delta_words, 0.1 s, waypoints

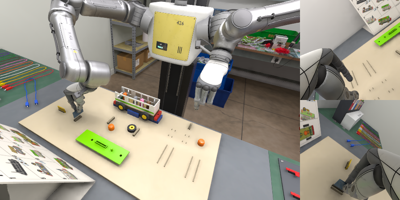R -277 440 508, -7 100 3, -88 -8 46, 0, tips 17 44 134, 18 58 135, 7 47 71, -11 45 63. L 188 320 432, 0 100 0, 47 0 88, 12, tips 15 -30 134, 16 -71 135, 7 -47 80, -11 -43 71. Base. Camera 505, 4 59 80, 100 -6 0

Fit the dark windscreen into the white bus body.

R right 78 up 49 away 53 tipaway 0t501510497i501491497m500501497r500500498 L right 0 tipaway 0 close 1t499500500i500500500m500500500r500500498 B500500500
